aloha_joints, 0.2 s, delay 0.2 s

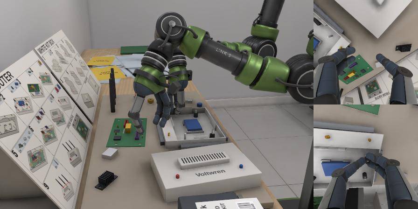R joints -13 7 102 35 -104 104, 484 -77 55, 1 -10 -99, 17 -98 10, 1, tips 0 -9 145, 12 9 146, -12 10 147. L joints -16 16 98 -33 -89 -130, 589 137 109, 1 1 -100, 76 65 1, 48, tips 0 33 145, 12 -32 146, -12 -32 146. Torso joints 595. Base. Camera 643 804 435, -10 -92 -38, -99 11 -1
[-0.284, 0.282, 1.710, -0.577, -1.552, -2.267, 0.38, 0.000, 0.033, 0.145, 0.012, -0.032, 0.146, -0.012, -0.032, 0.146, -0.233, 0.128, 1.773, 0.611, -1.809, 1.813, 0.01, 0.000, -0.009, 0.145, 0.012, 0.009, 0.146, -0.012, 0.010, 0.147, 0.595, 0.000, 0.000, 0.000]

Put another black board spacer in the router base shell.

[-0.284, 0.281, 1.712, -0.577, -1.552, -2.267, 0.39, 0.000, 0.034, 0.145, 0.012, -0.033, 0.146, -0.012, -0.032, 0.146, -0.233, 0.130, 1.775, 0.612, -1.811, 1.814, 0.00, 0.000, -0.001, 0.142, 0.012, 0.003, 0.144, -0.012, 0.003, 0.144, 0.595, 0.000, 0.000, 0.000]
